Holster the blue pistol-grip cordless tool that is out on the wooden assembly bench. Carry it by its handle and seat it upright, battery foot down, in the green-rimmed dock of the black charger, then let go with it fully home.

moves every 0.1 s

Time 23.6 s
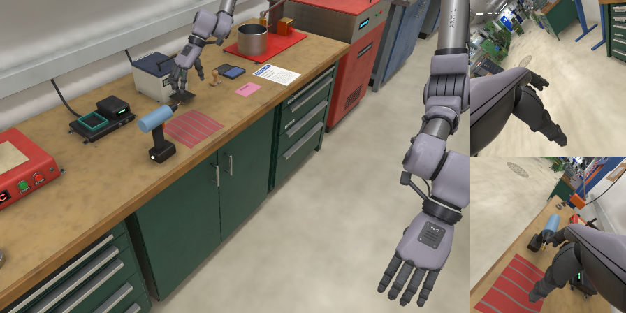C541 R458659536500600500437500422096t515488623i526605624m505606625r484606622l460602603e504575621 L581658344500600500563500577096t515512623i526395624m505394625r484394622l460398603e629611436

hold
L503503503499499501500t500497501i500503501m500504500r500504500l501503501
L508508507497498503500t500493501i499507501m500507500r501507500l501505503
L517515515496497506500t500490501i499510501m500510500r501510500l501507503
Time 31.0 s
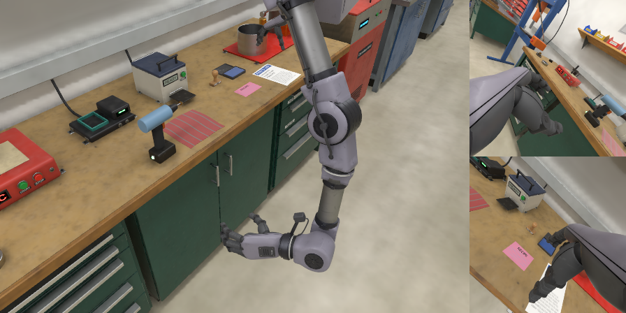C541 R541659623500600500413500550096t515488623i526605624m505606625r484606622l460602603e633575591 L497687398455526586589500546070t515496625i524411626m505411625r485410622l463410609e548606402

B522512415
B521511419
B520511422
B519510426
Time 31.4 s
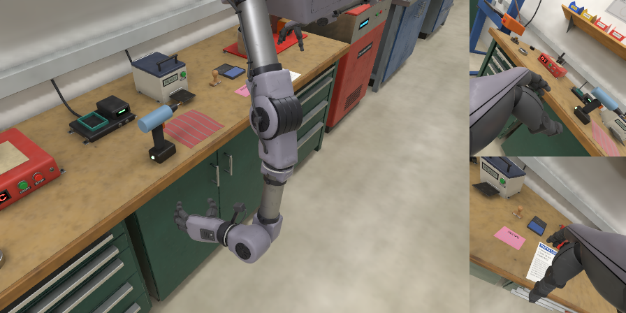C541 R563659623500600500427500569096t515488623i526605624m505606625r484606622l460602603e645575570 L467687415477526594597500524070t515496625i524411626m505411625r485410622l463410609e517606406

B518510427
B518510430
B517510433
B516509438
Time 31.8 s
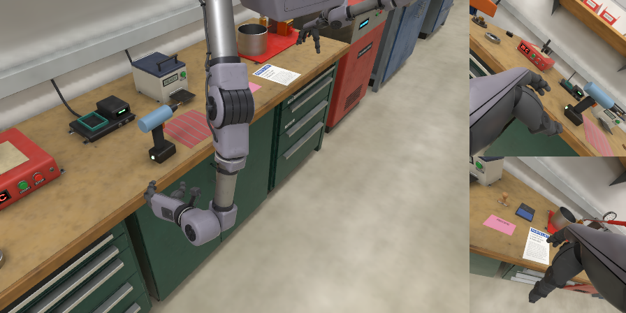C541 R579659620500600500441500581096t515488623i526605624m505606625r484606622l460602603e651575551 L448687431494526596600500506070t515496625i524411626m505411625r485410622l463410609e493606415

B515508442
B513508447
B512507452
B511507457
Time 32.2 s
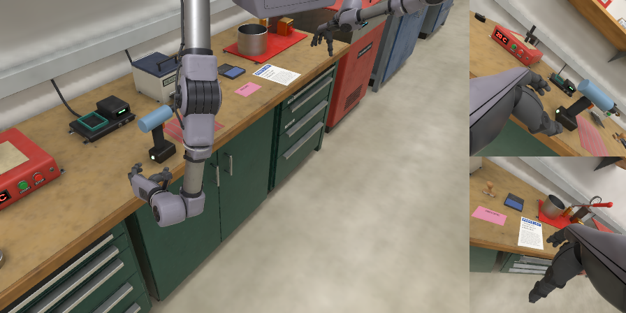C541 R593659614500600500455500589096t515488623i526605624m505606625r484606622l460602603e653575535 L433687450510526596599500490070t515496625i524411626m505411625r485410622l463410609e476606426

B510506462
B508505467
B507504472
B506503477
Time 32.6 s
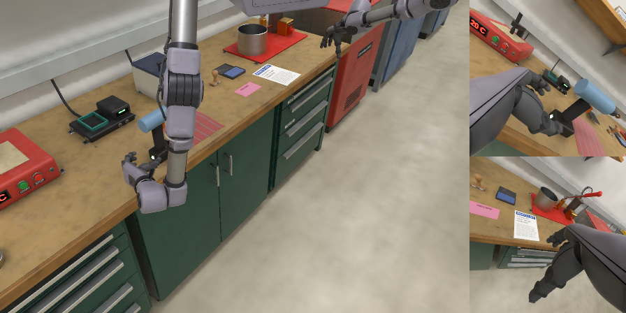C541 R602659609500600500464500593096t515488623i526605624m505606625r484606622l460602603e653575524 L425687462520526595598500479070t515496625i524411626m505411625r485410622l463410609e466606434

B504503483
B503502489
B501501494
hold
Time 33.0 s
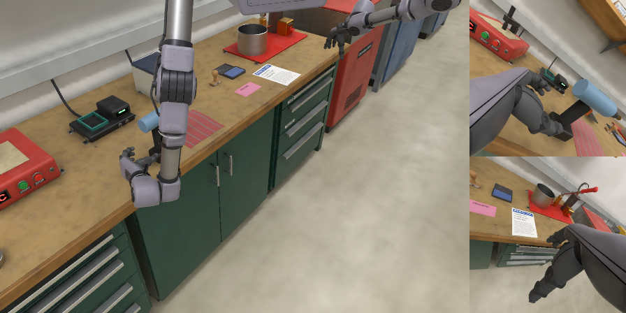C541 R605659606500600500469500595096t515488623i526605624m505606625r484606622l460602603e652575521 L422687468524526594597500475070t515496625i524411626m505411625r485410622l463410609e462606437

hold
hold
hold
hold
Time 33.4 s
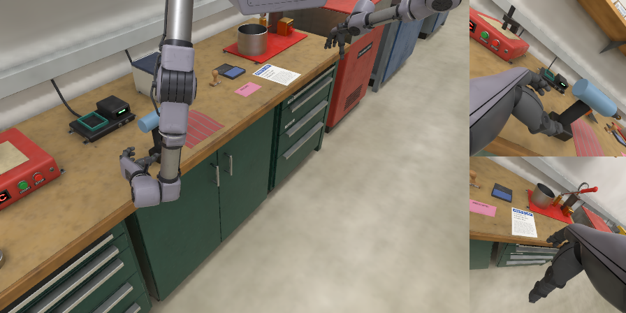C541 R606659606500600500469500595096t515488623i526605624m505606625r484606622l460602603e652575521 L423687468524526594597500475070t515496625i524411626m505411625r485410622l463410609e462606437

L501500506t500499500i500501500m500502500r500502500l500502501
L502501513t500497500i500504500m500505500r500505500l501505501
L505502523l501505500
L507503531t500497500i500504500m500505500r500505500l501504500
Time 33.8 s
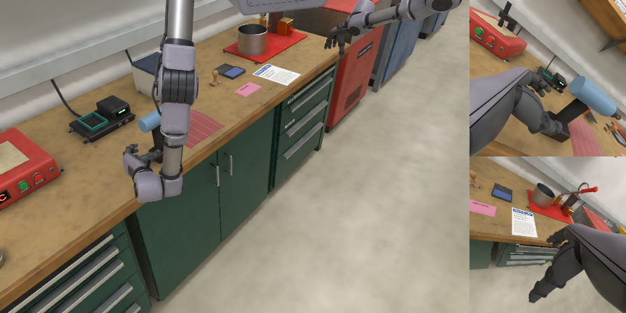C541 R606659606500600500469500595096t515488623i526605624m505606625r484606622l460602603e652575521 L424688475524526594597500475064t515493625i524414626m505415625r486415622l464416610e464605435

L508503536t500497500i500504500r500504500
L508503534t500497500i500504500l500501500
L507503531t500497500m500501500
L506503529500501500500m500501500
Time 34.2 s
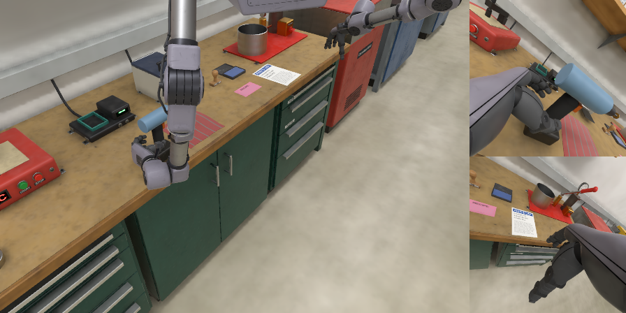C541 R606659606500600500469500595096t515488623i526605624m505606625r484606622l460602603e652575521 L427689489524526594597500475057t515490625i524418626m505417625r486418622l464417610e467605435

L506502526t500488499i500506500m500504500
L505502521t500499500i500500499m500501500
L505502516t500501500i500499500
L503502512m500498500
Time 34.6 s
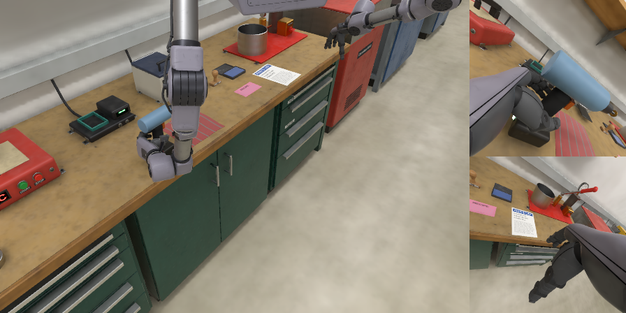C541 R606659606500600500469500595096t515488623i526605624m505606625r484606622l460602603e652575521 L429690497525526593597500474053t515487625i524419625m505419625r486418622l464417610e469607437

L501501506
hold
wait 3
Lt500496500i500503500m500503500r500503500l501503500
Lt500495500i500505500m500505500r500505500l501504500
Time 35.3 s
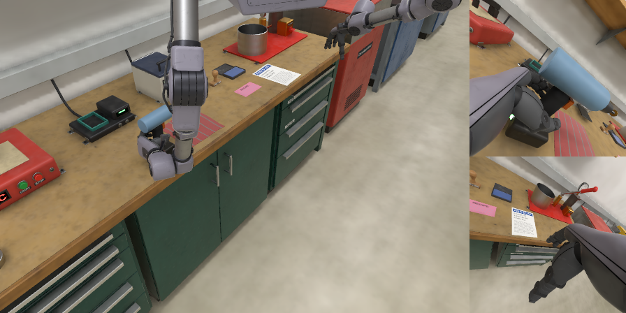C541 R606659606500600500469500595096t515488623i526605624m505606625r484606622l460602603e652575521 L429690498525526593597500474054t515487625i524419626m505419625r486419622l465418610e469607437

Lt500495500r500505500l501504500
Lt500496500i500505500m500505500r500505500l501504500
Lt500496500i499505500m500505500r500505500l501504500
Lt500496500i499506500m500505500r500505500l501504500
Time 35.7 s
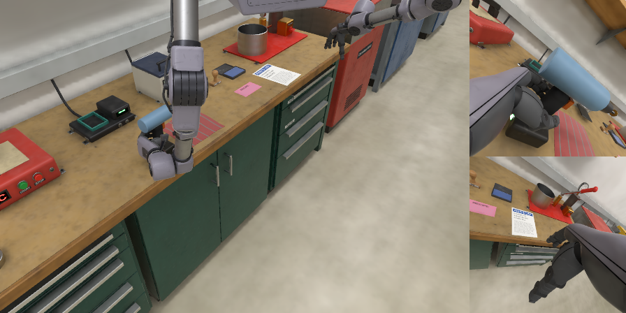C541 R606659606500600500469500595096t515488623i526605624m505606625r484606622l460602603e652575521 L429690498525526593597500474041t515482625i523426626m505425625r487425622l466424610e469607437

Lt500496500i499506500m500505500r500505500l501504500
Lt500495500i499506500m500505500r500505500l501504500
Lt500500499i499506500m500505500r500501500l501504500
Li499506499m500505500l501505500
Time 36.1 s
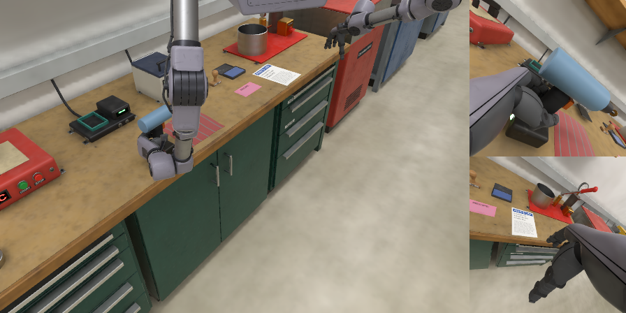C541 R606659606500600500469500595096t515488623i526605624m505606625r484606622l460602603e652575521 L429690498525526593597500474033t515480625i522432626m505430625r487428622l467428610e469607437

Lt500497500i500502500m500500499r500501499l501505500
L501500500t501481497i499507498m500502499r500503499l501507500
Lt503467490i499514495m500506497r500504499
Lt504459484i498520492m500511496r500505499
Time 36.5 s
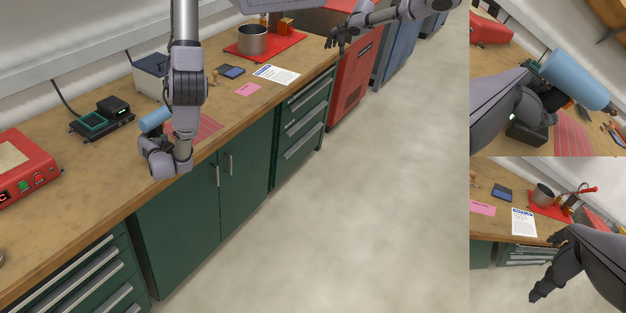C541 R606659606500600500469500595096t515488623i526605624m505606625r484606622l460602603e652575521 L429690498525526593597500474030t515477624i522434626m505431625r487428622l468435610e469607437

L500498500i498521492r500506499
L500495500i498522492m500512496l501503500
L500488500t505462485
L500480501r500507498
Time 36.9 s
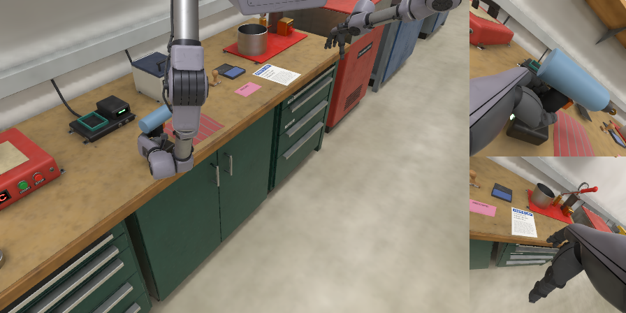C541 R606659606500600500469500595096t515488623i526605624m505606625r484606622l460602603e652575521 L429688498525527593597500474028t513477624i522435625m505432625r487428622l468436610e470605435

L499475500t508461484i498520493
L499474499
L499479499
L499489500
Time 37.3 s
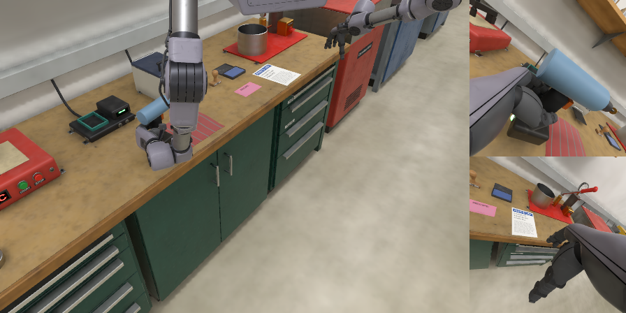C541 R606659606500600500469500595096t515488623i526605624m505606625r484606622l460602603e652575521 L429679498525526593597500474028t514477624i522435625m505432625r487429621l469437610e470598427

hold
hold
hold
Lt508460484m500510497r500506499l499501499
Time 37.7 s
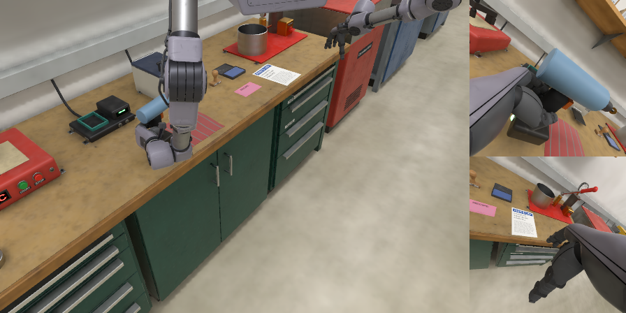C541 R606659606500600500469500595096t515488623i526605624m505606625r484606622l460602603e652575521 L429679498525526593597500474028t514477624i522435625m505432625r487429621l469437610e470597427

L499498500
L496495501500498500500l499501500
L492491504500495500500l499501500
L486486508500491499500l499501500
